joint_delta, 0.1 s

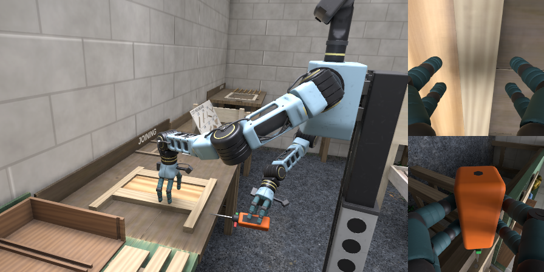R joints 5 13 -74 88 31 -23 -36, 214 189 795, 10 82 -56, -10 57 82, 34, tips 18 -23 129, 19 27 131, -19 27 131, -19 -23 129. L joints 50 33 -63 66 62 -76 -53, 542 236 844, 1 -7 -100, -17 98 -7, 79, tips 19 48 131, 19 -48 131, -19 -48 131, -19 47 131. Torso joints 796. Base. Camera 52 1021 1376, 39 -87 -31, -90 -43 4

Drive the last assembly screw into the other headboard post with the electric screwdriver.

R499501501502499500500485t500538477i500444455m500444455r500551459 L505508504514504485504499t500500500i500500500m500501500r500500500
